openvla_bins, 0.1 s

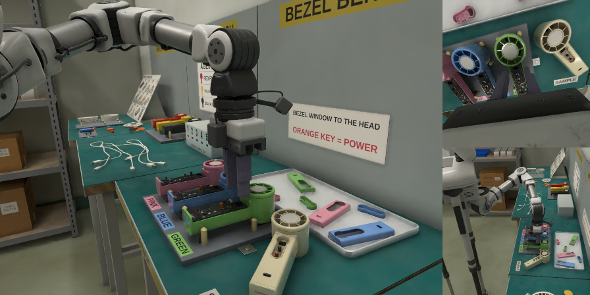R 29 66 522, 5 96 26, 44 22 -87, 32. Base. Camera 290, -4 -97 -26

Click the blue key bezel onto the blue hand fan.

139 126 129 128 143 132 75 128 128 128
